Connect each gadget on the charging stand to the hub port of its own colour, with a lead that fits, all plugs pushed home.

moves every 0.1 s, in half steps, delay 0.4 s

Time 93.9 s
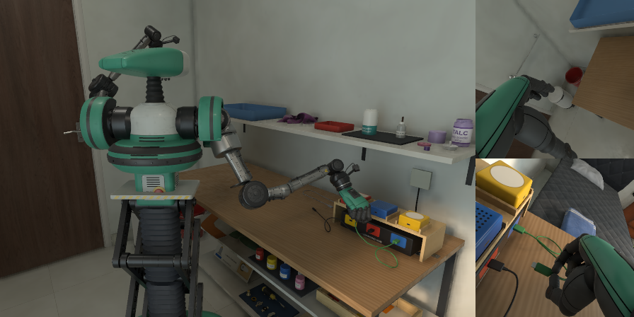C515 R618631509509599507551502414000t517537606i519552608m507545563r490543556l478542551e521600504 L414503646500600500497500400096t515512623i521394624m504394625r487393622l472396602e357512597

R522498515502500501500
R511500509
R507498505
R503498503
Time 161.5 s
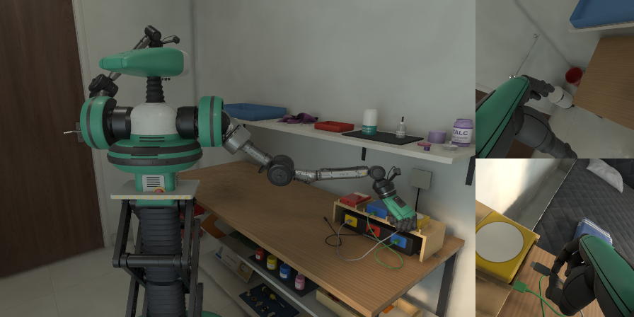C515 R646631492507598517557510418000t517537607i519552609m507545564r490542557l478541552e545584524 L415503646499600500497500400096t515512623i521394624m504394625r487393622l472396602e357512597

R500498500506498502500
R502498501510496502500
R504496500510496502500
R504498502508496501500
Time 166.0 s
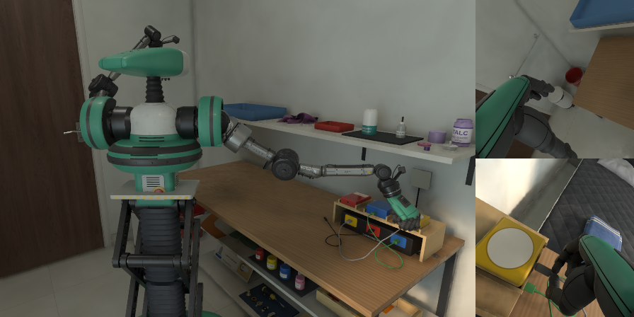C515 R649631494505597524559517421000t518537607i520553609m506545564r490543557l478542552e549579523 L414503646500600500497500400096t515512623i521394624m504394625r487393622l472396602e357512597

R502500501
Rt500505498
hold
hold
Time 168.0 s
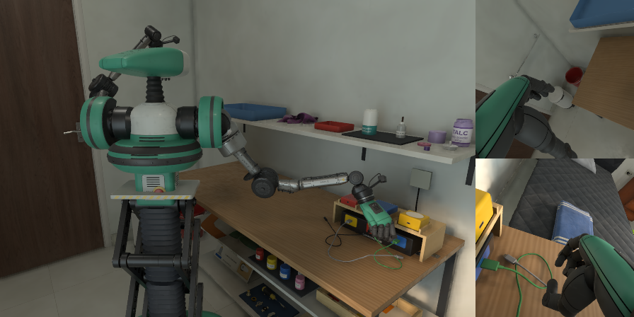C515 R624639488514599509531504405011t517528606i517566608m506543574r490540566l478539560e529601532 L415503646499600500497500400096t515512623i521394624m504394625r487393622l472396602e357512597

R486550498500502500500
R494532498
R498520499
R498516499
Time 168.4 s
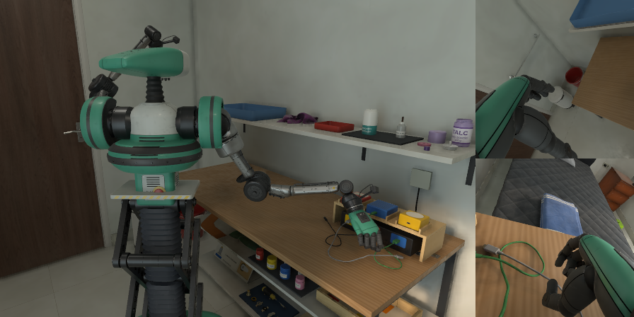C515 R618649487515599504522500402011t517528606i517566608m506543574r490540566l478539560e522605534 L414503646499600500497500400096t515512623i521394624m504394625r487393622l472396602e357512597

R500512500
R500506500
R500502500
hold
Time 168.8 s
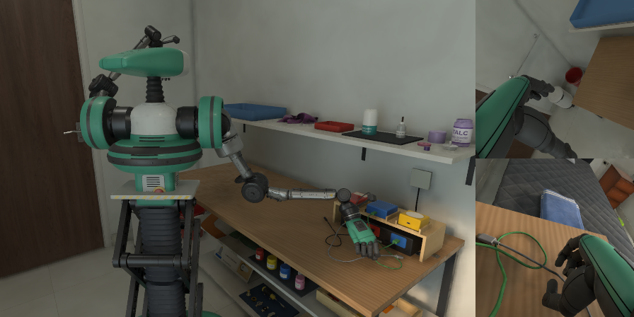C515 R617655487515599503522500402011t517528606i517566608m506543574r490540566l478539560e521606534 L415503646499600500497500400096t515512623i521394624m504394625r487393622l472396602e357512597

hold
Rt500503500i500497500
Rt500505500i500495500
Ri501495500
Ri501495500
Ri501495500
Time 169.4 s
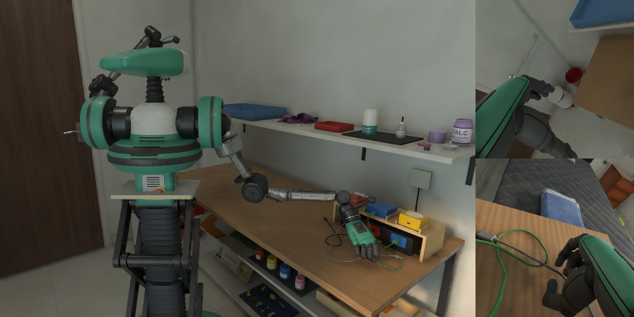C515 R617655487515599503522500402010t517529606i517565608m506543574r490540566l478539560e521606534 L415503646499600500497500400096t515512623i521394624m504394625r487393622l472396602e357512597

Rt500501500i500495500
Rt500502500i500495500
Rt500503500i500495500
Rt500504500i501495500
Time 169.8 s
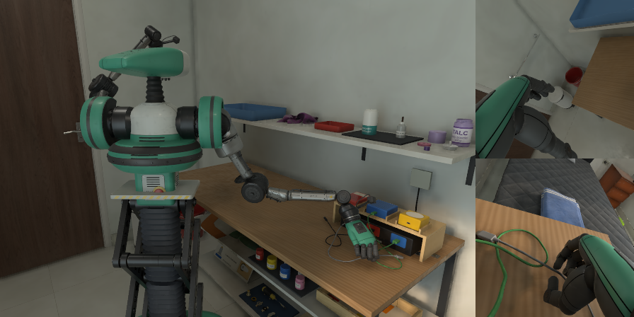C515 R617655487515599503522500402003t517533606i519559608m506543574r490540566l478539560e521606534 L415503646499600500497500400096t515512623i521394624m504394625r487393622l472396602e357512597

Ri501495499
Rt500503500i501495499
R500496500t500504499i501495498
R500492500t500505499
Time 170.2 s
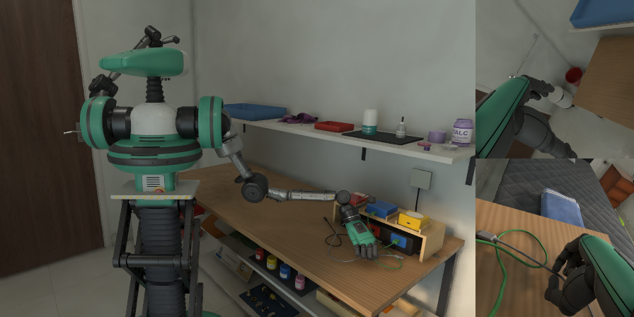C515 R617655487515599503522500402000t518536607i519553608m506543574r490540566l478539560e521606534 L415503646499600500497500400096t515512623i521394624m504394625r487393622l472396602e357512597

R503484499t500503498i500497497
R503476499500502500500t500505497i500494496m500500498r500501498l501500498
R502462496t500507496i501492495m500500497r500500497
R500448494500504500500m500500497r500500497l501500497
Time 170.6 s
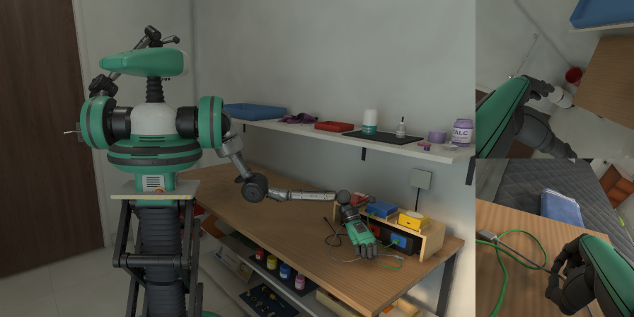C515 R617655487515599503522500402000t518537607i520552609m506543574r490540566l478539560e521606534 L415503646499600500497500400096t515512623i521394624m504394625r487393622l472396602e357512597

R500436489500510500500m500500497r500500497
R498430484499514502500m500500497r500500497l501500498
R493432480499518502500m500500497r500500497l500500498
R486438477500522500500m500500497r500500497l500500498
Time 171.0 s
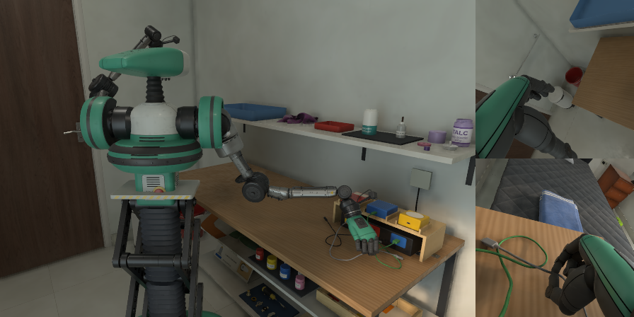C515 R617648486516599503520500402000t518538607i519551608m506543571r490540563l479539557e522605534 L415503646499600500497500400096t515512623i521394624m504394625r487393622l472396602e357512597

R478446474500526500500m500500497l500500498
R472454469500526500500m500500497r500501497l500501498
R461464462499524502500m500500497l500501498
R454476459499518502500m500501498
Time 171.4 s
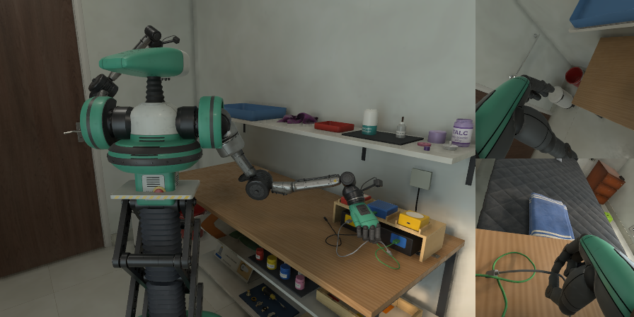C515 R615633482516599501506500400000t518538607i519551608m506544567r490540559l479539554e526603535 L415503646499600500497500400096t515512623i521394624m504394625r487393622l472396602e357512597

R453486463497512501500m500501498r499501499l500501499
R457496469l500501499
R470500479r500501499
R482502486r500502499l500501499
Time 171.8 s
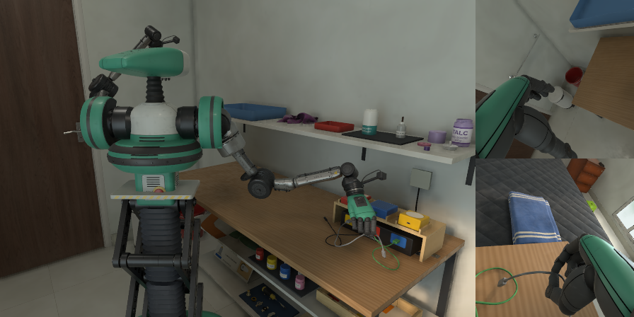C515 R609627476515599499492500400000t518538607i519551608m507544564r490541557l479540552e527602535 L415503646499600500497500400096t515512623i521394624m504394625r487393622l472396602e357512597

R492502494
hold
hold
hold
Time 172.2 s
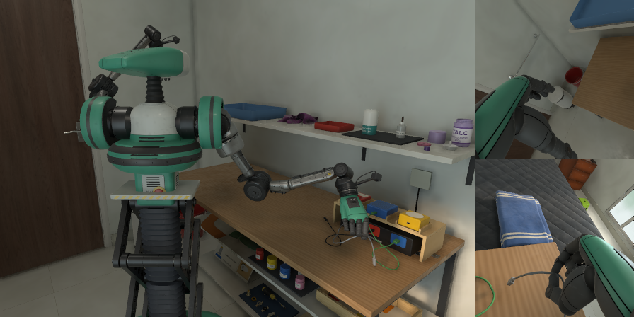C515 R602627471515599498490499401000t518538607i519551608m507545563r490542556l478542551e524604534 L414503646499600500497500400096t515512623i521394624m504394625r487393622l472396602e357512597

hold
hold
hold
hold
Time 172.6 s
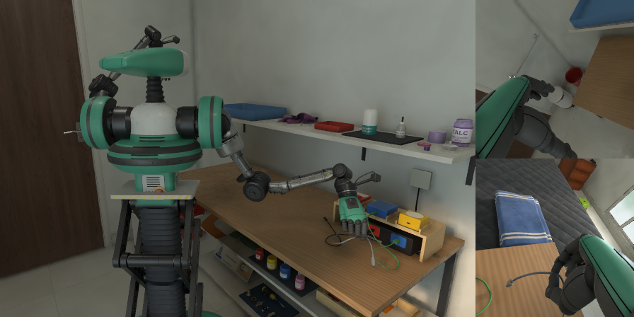C515 R602627471515599497490499401000t518538607i519551608m507545563r490543556l478542551e523605534 L415503646499600500497500400096t515512623i521394624m504394625r487393622l472396602e357512597

hold
hold
hold
hold
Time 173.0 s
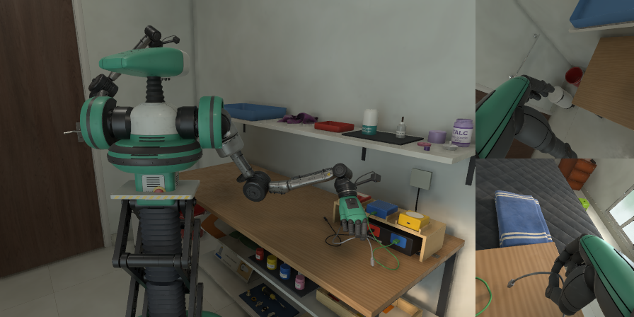C515 R602627471515599497490499401000t518538607i519551608m507545563r490543556l478542551e523605534 L415503646499600500497500400096t515512623i521394624m504394625r487393622l472396602e357512597

R498504499501500498500
R494510500
R485522500
R478530502
R470538505502498501500
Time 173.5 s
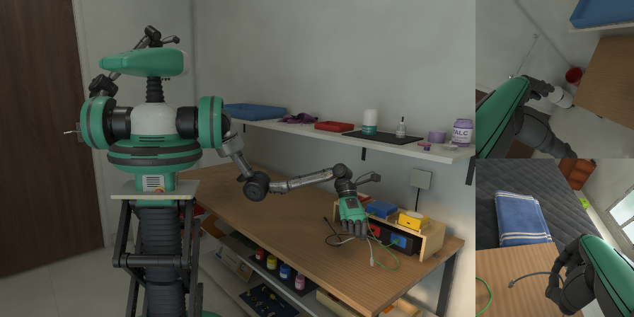C515 R602627471515599497490499401000t518538607i519551608m507545563r490543556l478542551e523605534 L415503646499600500497500400096t515512623i521394624m504394625r487393622l472396602e357512597

R465540507
R462542508500496500500
R462542508e451518508
R461544510500498500500
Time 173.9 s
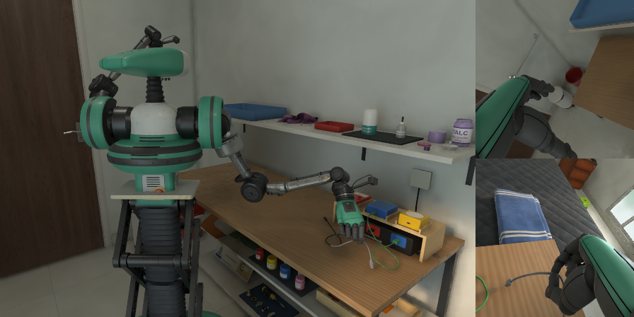C515 R598633471516599498490500401000t518538607i519551608m507545563r490543556l478542551e519607536 L415503646499600500497500400096t515512623i521394624m504394625r487393622l472396602e357512597

R461542510503498499500
R461544510
R465546507500498500500
R468550509
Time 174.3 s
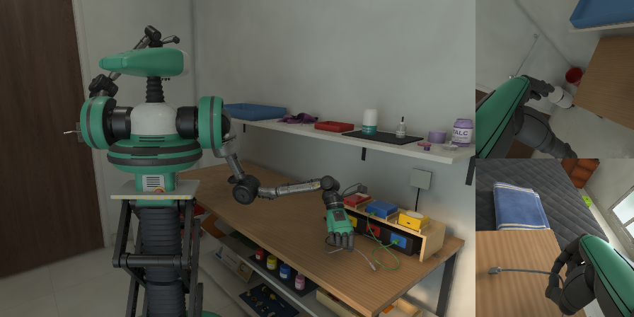C515 R590641473516599498492499400000t518538607i519551608m507545563r490543556l478542551e509610538 L415503646499600500497500400096t515512623i521394624m504394625r487393622l472396602e357512597

R472550506
R479544504
R485536500
R491524501
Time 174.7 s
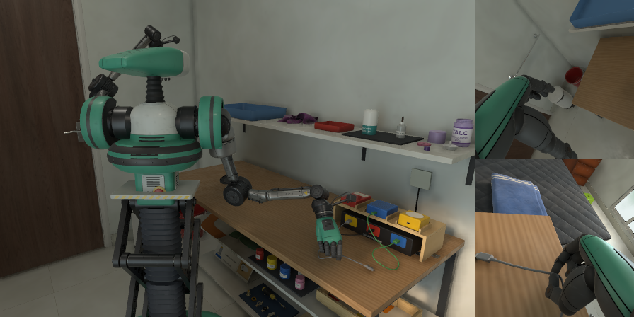C515 R584649474516599499493500400000t518538607i519551608m507545563r490543556l478542551e501612541 L414503646499600500497500400096t515512623i521394624m504394625r487393622l472396602e357512597

R496514500
R497506501t500503497i501498497m500500502r500499502l500499501
Rt500497499i499507499m500499507r500499504l501498505
Rt499492502i498513500r500498508l501497506
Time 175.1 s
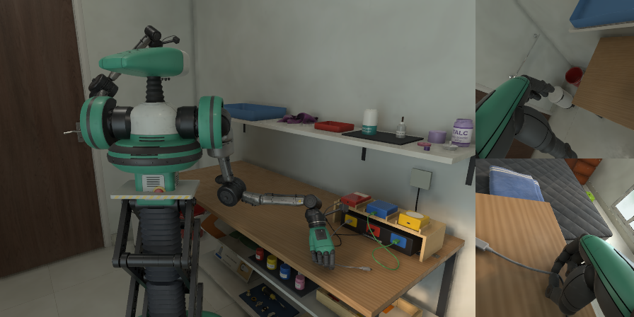C515 R580658475516599499493500400000t518538607i519551608m507545563r490543556l478542551e497613541 L414503646499600500497500400096t515512623i521394624m504394625r487393622l472396602e357512597

Rt500491501i498513500m500499508r500499505l501498506
Rt500494500i499507500
Rt500498499r500500502
Rm500501502l500500502
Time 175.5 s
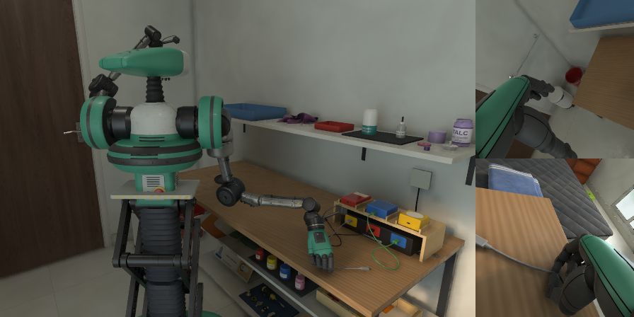C515 R579659475516599499493500400001t518535606i518558607m507544569r490542560l478540555e497613541 L415503646499600500497500400096t515512623i521394624m504394625r487393622l472396602e357512597

R501498498t500499500i500501500r500500502
R504488500501502498500
R508476501500506496500r500499501
R518466503499512493500r500499501
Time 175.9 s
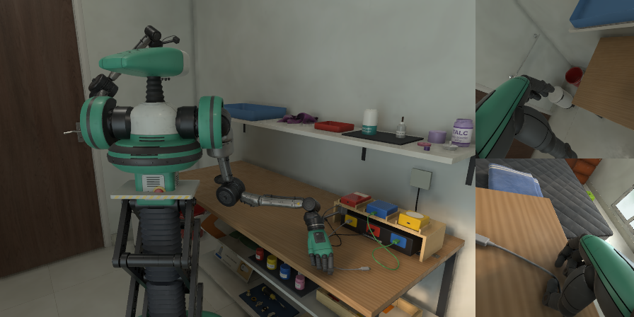C515 R579659475516599499493500400010t518529606i518565607m507543573r490541564l479539558e497613541 L415503646499600500497500400096t515512623i521394624m504394625r487393622l472396602e357512597

R529466503498518488500
R542470504497524486500
R546478504498526484500
R552484504495526485500
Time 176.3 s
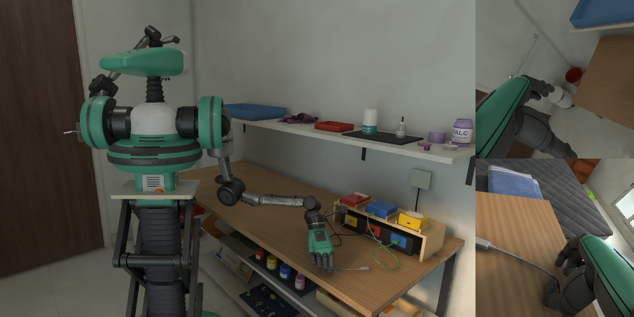C515 R580656475518598498491500400012t518528606i518566607m507544575r490541566l478539560e499613542 L414503646499600500497500400096t515512623i521394624m504394625r487393622l472396602e357512597

R557488504497524486500
R561492504498518488500
R561494499499512491500
R550498499498506495500
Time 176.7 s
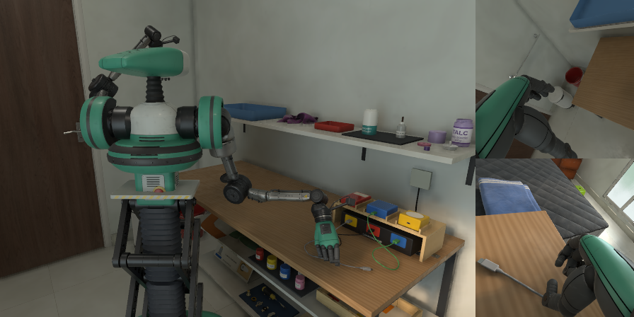C515 R589651476526596493475500403012t518528606i518566607m507544575r490540566l478539560e508610544 L415503646499600500497500400096t515512623i521394624m504394625r487393622l472396602e357512597

R535500499
R516500498
R505498498
hold
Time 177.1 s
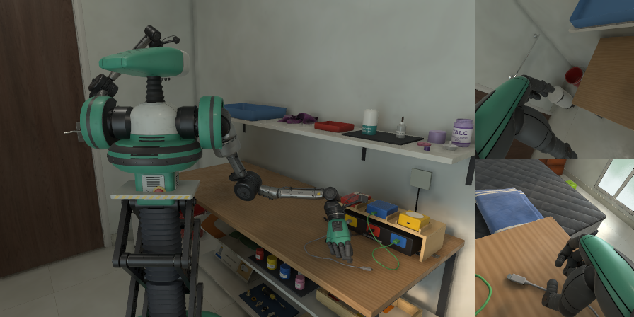C515 R601649476532594488464501407012t518528606i518566607m507544575r490540566l478539560e518606542 L415503646500600500497500400096t515512623i521394624m504394625r487393622l472396602e357512597

hold
R506508502500498500500
R512518503500496500500
R518526503498494499500
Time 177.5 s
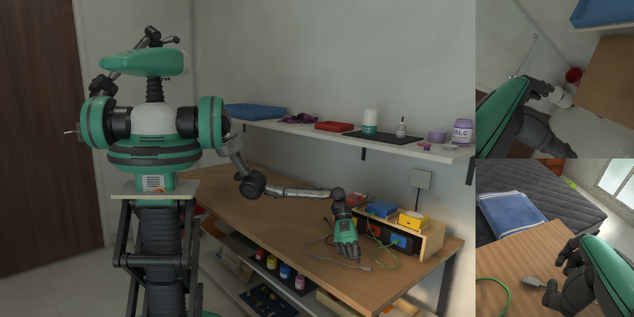C515 R604649476533594487463500407012t518528606i518566607m507544575r490540566l478539560e520606541 L414503646499600500497500400096t515512623i521394624m504394625r487393622l472396602e357512597

R521530502499492497500
R521530502499492497500
R519530501499492497500
R513526501
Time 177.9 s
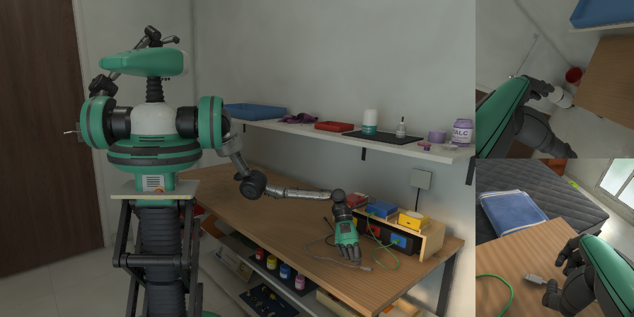C515 R607653476533594488466500406012t518528606i518566607m507544575r490540566l478539560e520605540 L415503646499600500497500400096t515512623i521394624m504394625r487393622l472396602e357512597

R506522500
R502512501
hold
R500500500500498500500
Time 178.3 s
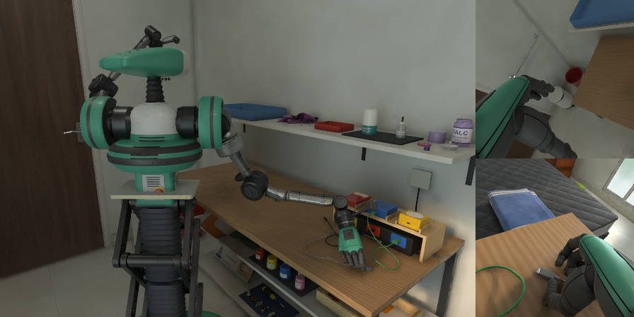C515 R610658477535593489470500405012t518528606i518566607m507544575r490540566l478539560e521605538 L415503646499600500497500400096t515512623i521394624m504394625r487393622l472396602e357512597

hold
hold
hold
R500502500
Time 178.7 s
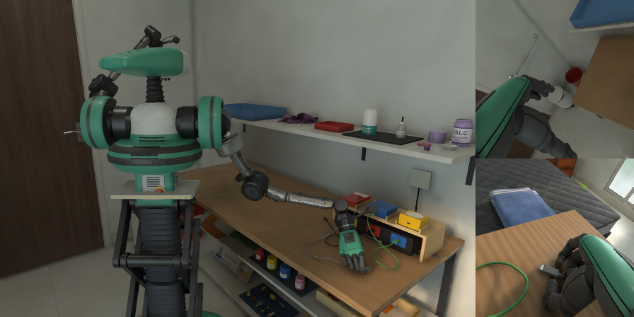C515 R611660477535593489470500404011t518528606i518566607m507544575r490540566l478539560e521605537 L414503646499600500497500400096t515512623i521394624m504394625r487393622l472396602e357512597

Rt499499500
R503502499
Rt499499501
Rt500504501i500495500
hold
R500504500t501504500i501495500
Rt500503500i500495500
Ri501495500
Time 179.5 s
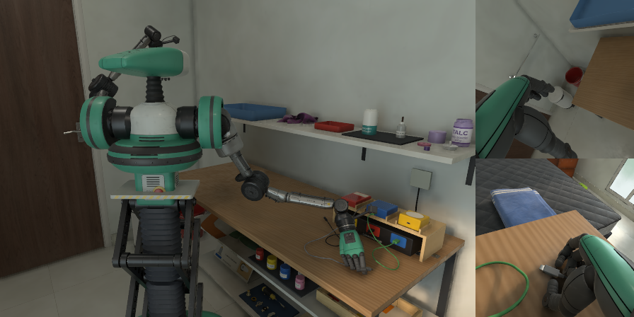C515 R611660476535593489471500404012t517528606i518566607m507544575r490540566l478539560e522605537 L414503646500600500497500400096t515512623i521394624m504394625r487393622l472396602e357512597

Rt500502500i501495500
R500502500t500499500i500499500
Rt500505498i501495497m500500498r500500499l501501498
R500502500t501511495i502491494m500500497r500500497l501500497
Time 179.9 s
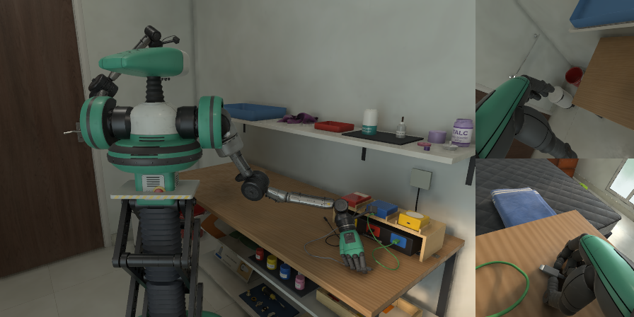C515 R611660477535593489471500404004t518532606i518559608m507544575r490540566l478539560e522605537 L414503646499600500497500400096t515512623i521394624m504394625r487393622l472396602e357512597

Rt501514493i502487492m500500497l501500497
Ri502487492m500500497r500500497l501500497
Rm500500497r500500497
Rt500508496i499491495m500500497r500500497l500500498
